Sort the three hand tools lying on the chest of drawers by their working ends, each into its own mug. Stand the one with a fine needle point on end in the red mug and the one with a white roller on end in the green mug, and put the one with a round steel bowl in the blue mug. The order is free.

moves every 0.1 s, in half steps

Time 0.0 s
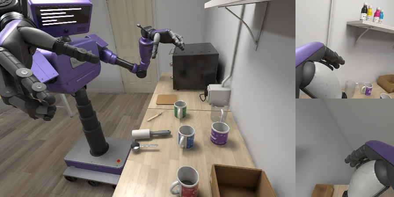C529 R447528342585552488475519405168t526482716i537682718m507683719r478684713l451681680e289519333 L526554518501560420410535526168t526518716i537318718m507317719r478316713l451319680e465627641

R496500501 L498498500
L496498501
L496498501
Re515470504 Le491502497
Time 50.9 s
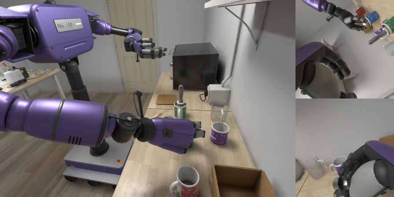C529 R533620392539557572588498453046t525545718i541615719m511618719r483576598l461573589e364528333 L519555519598501478522500598060t526461718i541375719m511375719r483430616l463432604e458539688

Rm500508500r500498505l501498506
Rt501495499r500497511l502497510
Rr500498507
Rr500499504l500501505
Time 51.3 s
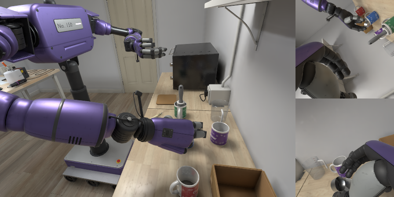C529 R533620392539557572588498453062t526538717i541626719m511626719r483572609l462569600e364528333 L519555519598501478522500598060t526461718i541375719m511375719r483430616l463432604e458539688

Rr500500504l500500503
Rt500500501r500500504l501500503
Rl501498503
Rr500500503
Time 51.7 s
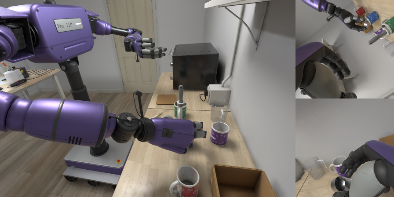C529 R533620392539557572588498453062t526537718i541626719m511626719r483571613l462569604e364528333 L519555519598501478522500598060t526461718i541375719m511375719r483430616l463432604e458539688

R496498499r500499503
R487492484
R476484465
R467476445500500498500e493490495
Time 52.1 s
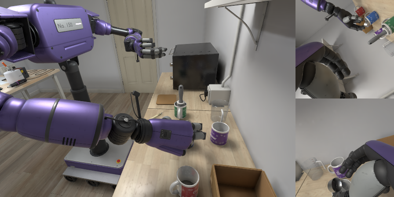C529 R531619388540558572588498453062t526538718i541626719m511626719r483570615l462568604e362526332 L519555519598501478522500598060t526461718i541375719m511375719r483430616l463432604e458539688

R459472436e491488493
R459474432
R466474441
R476486465
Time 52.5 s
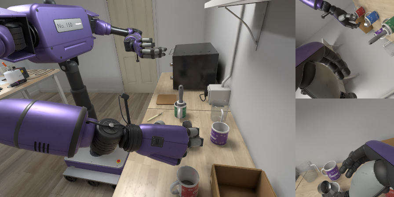C529 R523613373540557571588497453062t526538718i541626719m511626719r483570615l462568604e353521328 L519555519598501478522500598060t526461718i541375719m511375719r483430616l463432604e458539688

hold
R498500502
hold
hold
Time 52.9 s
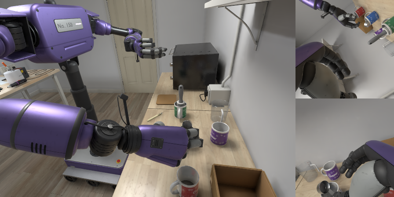C529 R523613373540557572588498453062t526538718i541626719m511626719r483570615l462568604e352520328 L519555519598501478522500598060t526461718i541375719m511375719r483430616l463432604e458539688

hold
R496498501
hold
R496500501
hold
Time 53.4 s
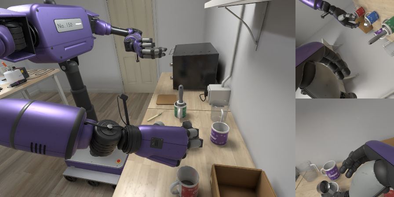C529 R523613373540557572588498453062t526538718i541626719m511626719r483570615l462568604e352520328 L519555519597501478522500598060t526461718i541375719m511375719r483430616l463432604e458539688

hold
hold
Rt500498500i500503501m500499499
Rt500487502i498517504m499483490
Rt501473503i494533504m498457460
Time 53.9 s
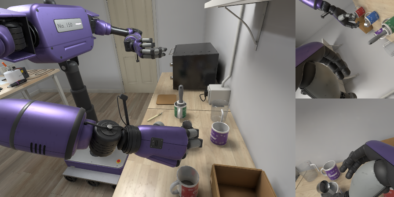C529 R523613373540557572588498453066t526534719i541632721m511621716r483570615l462568604e352520328 L519555519597501478522500598060t526461718i541375719m511375719r483430616l463432604e458539688

Rt501456500i489544499m499457435
Rt501465498i491536495m502475435
Rt500474495i492521494m502492461
Rt499488497i495508497m501497485
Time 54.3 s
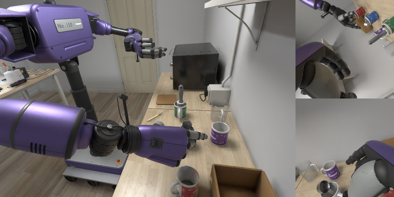C529 R523613373540557572588498453116t527486717i528681718m511576638r483570615l462568604e352520328 L519555519598501478522500598060t526461718i541375719m511375719r483430616l463432604e458539688

Rm500499490
Rt500497499
hold
R496490503500502500500t500507501i500492502
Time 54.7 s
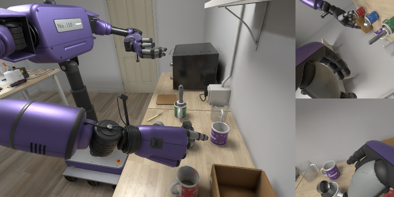C529 R523613373540557572588498453121t526481716i526682717m510576630r483570615l462568604e352520328 L519555519598501478522500598060t526461718i541375719m511375719r483430616l463432604e458539688

R496478503500504502500t500516502i500489502
R491468507498504502500t500517501i500489501
R484466515496504503500t500512500i500488500
R476474526496506503500t500511500i500488500
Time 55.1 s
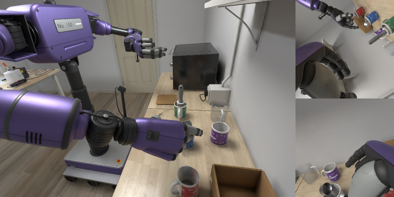C529 R521607375542559569586498449093t526501718i526664719m510576630r483570615l462568604e350515326 L519555519598500478522500598060t526461718i541375719m511375719r483430616l463432604e458539688

R469482533496506503500t500513500i500488500
R464490538498504502500t500513500i500488500
R462496540500502502500t500511500i500488500
R460504541500500502500t500510500i500488500
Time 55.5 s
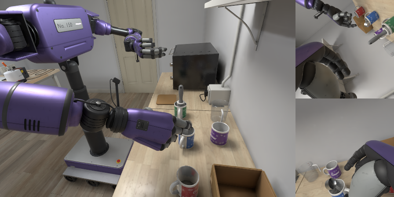C529 R514605382545561565583498445069t526517718i527648719m510576630r483570615l462568604e344511325 L519555519598500478522500598060t526461718i541375719m511375719r483430616l463432604e458539688

R460508541500500502500t500510500i500488500
R458510543500500502500t500509500i500488500
R460510543500502500500t500509500i500488499
R460512541500502500500t500509499i500488492e513518504
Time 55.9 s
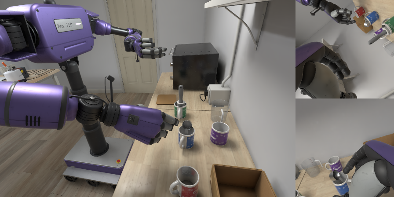C529 R506607390547562563581498442049t526529718i527632719m510576630r483570615l462568604e339513324 L519555519598501478522500598060t526461718i541375719m511375719r483430616l463432604e458539688

R460512543502500500500t500509494i501489486e515514504
R462510542502500500500t500509488i502488481
R460514543502502502500t501507487i502490487
R462512542500502502500t500501496i501497494
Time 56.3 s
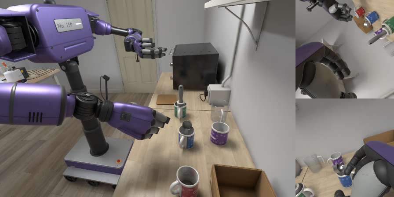C529 R498609399549562561579498439030t527540705i529617698m510576630r483570615l462568604e335515324 L519555519598501478522500598060t526461718i541375719m511375719r483430616l463432604e458539688

R463512544500502502500t500501499i500498499
R465512546500502502500t501505495
R465516546500502502500t502506489
R467514548498502502500t502505492e539508506
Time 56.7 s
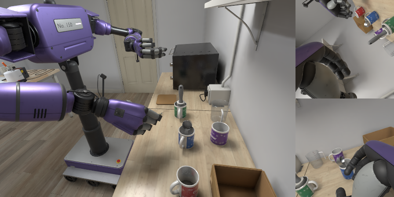C529 R491611407550564558577497436025t529545698i529617698m510576630r483570615l462568604e334518324 L519555519598501478522500598060t526461718i541375719m511375719r483430616l463432604e458539688

R469514549499502504500e544510507
R474512551499504504500t500502499e546512507
R474516551497504507500
R478514552497504505500t500501500
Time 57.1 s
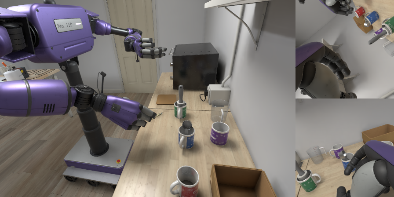C529 R486614417551566554574498433023t529547696i529617698m510576630r483570615l462568604e339519325 L519555519598501478522500598060t526461718i541375719m511375719r483430616l463432604e458539688

R480516554495504507500i500496499m500500499r500500499l501500499
R486516555495504507500t500501500i500499500m500501500r499500500l501500500
R491516558495504509500t500501499i500497499m500500499r500500499l501500499
R495518558495504509500t500502500i500500499m500500501r500500501l500500501e589516526
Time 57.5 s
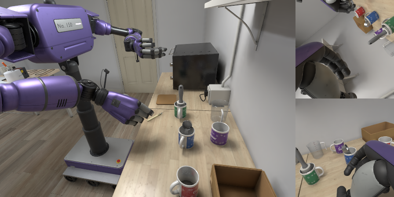C529 R483617428551570550571499429021t529548695i529615698m511576629r483570615l463568604e349524327 L519555519598501478522500598060t526461718i541375719m511375719r483430616l463432604e458539688

R501518557493506509500i500500499m500500501
R505518556492506511500
R507520558492506511500i500500501
R508522553491506509500e598520545
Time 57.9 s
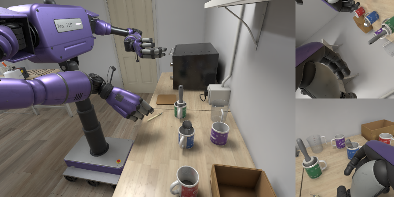C529 R484622439548576543566500425021t529549696i529616698m511576630r483570616l462568605e366528334 L519555519598501478522500598060t526461718i541375719m511375719r483430616l463432604e458539688

R508528551493506509500e597520551
R510530547493506509500
R509532543493506509500
R508534535493504507500
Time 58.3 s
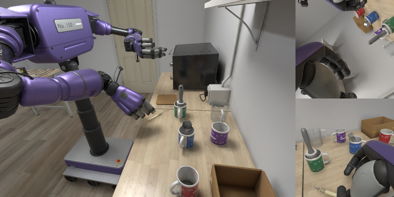C529 R487629448546581537562500422021t529549696i529616698m511576630r483570616l462568605e382533343 L519555519598501478522500598060t526461718i541375719m511375719r483430616l463432604e458539688

R506536527495504505500e553522542
R505534519497504505500e542518534
R504530514e531518530
R502530510498502502500e524516523
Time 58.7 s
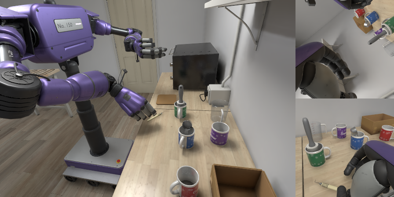C529 R488637451544583534560500420021t529549696i529616698m511576630r483570616l462568605e390538350 L519555519598501478522500598060t526461718i541375719m511375719r483430616l463432604e458539688

R501526506
R501518504
R498508502
hold
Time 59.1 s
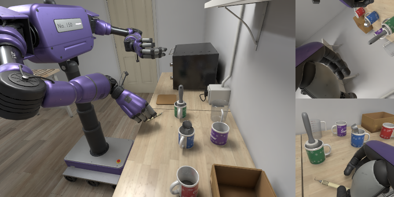C529 R489640452544583533560500420021t529549696i529616698m511576630r483570616l462568605e391540352 L519555519598501478522500598060t526461718i541375719m511375719r483430616l463432604e458539688

hold
hold
R500516500498500500500t500505500i500494500
R504536501
R505544503t500501499i500498499e516522522
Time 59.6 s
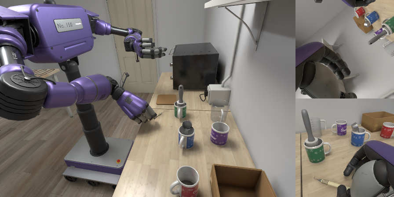C529 R489644452544584533560500420015t529552696i529612699m511576630r483570616l462568605e392542353 L519555519598501478522500598060t526461718i541375719m511375719r483430616l463432604e458539688

R503540504500502500500t501504499i501496498m500500498r500501497l501501497e518518522
R501530504t500499500i500498499m500501500r500500499l501500499
R498522502498500502500t501503499i501494498m500500498r500500498l501500498
R498510500t500506498i501491497m500500494r500500495l501501496
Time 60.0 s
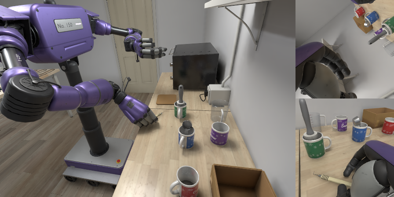C529 R490651452543584532560500420013t529554695i530610697m511576628r483570614l463568603e393545355 L519555519598501478522500598060t526461718i541375719m511375719r483430616l463432604e458539688

Rt500501500i500499500m500500501r500500501l500500501
Ri499503502m500501504
Ri499505502m500500504
Rt500503501i500497501m500501502
